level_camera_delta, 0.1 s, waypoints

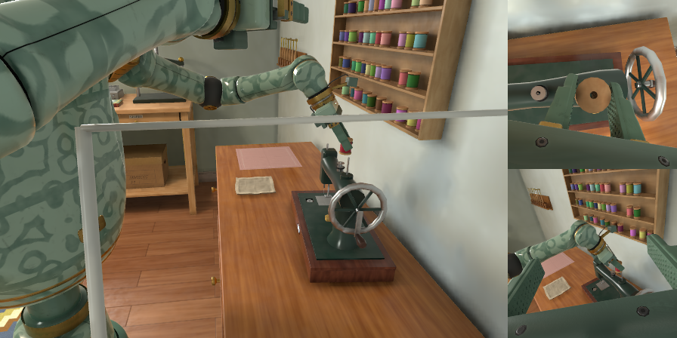R 15 -12 544, 47 7 88, 88 -6 -47, 110. L 243 283 835, 53 83 -17, -28 -2 -96, 32. Camera 619, 0 39 92, 100 1 0

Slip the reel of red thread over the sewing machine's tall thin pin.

R500500500 L511504499500500500469
